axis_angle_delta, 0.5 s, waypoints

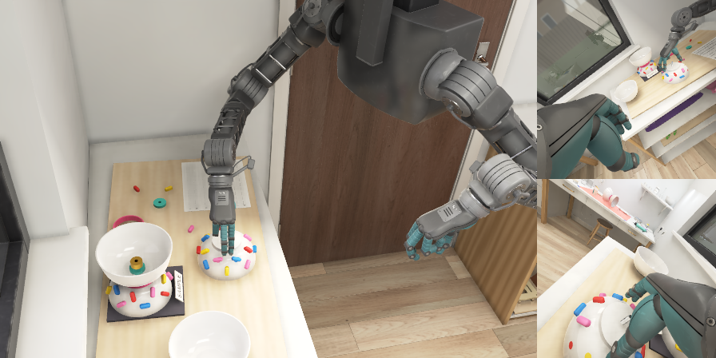R 515 -26 101, 1 1 -100, 53 85 1, 94, tips 15 -7 125, 23 102 125, 6 103 126, -10 40 66. L 309 425 312, 0 0 -100, -91 42 0, 40, tips 15 -19 125, 23 -74 125, 6 -74 125, -10 -40 66. Base. Camera 1119 884 1183, -49 -60 -63, -80 60 4

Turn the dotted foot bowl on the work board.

right position: 0.1 0.0 -1.1; rotation: 0.06 -0.95 -0.31 0.1; gripper: 8.7; thumb: 0.0 0.5 0.1; index: 0.0 -0.2 0.0; middle: 0.1 -0.2 0.0; ring: 0.0 0.0 -0.3
left position: 0.0 0.0 0.0; gripper: 4.0; thumb: 0.0 0.0 -0.1; index: 0.0 0.0 0.0; middle: 0.0 0.0 0.0; ring: 0.0 0.0 0.0
base: 0.0 0.0 0.0
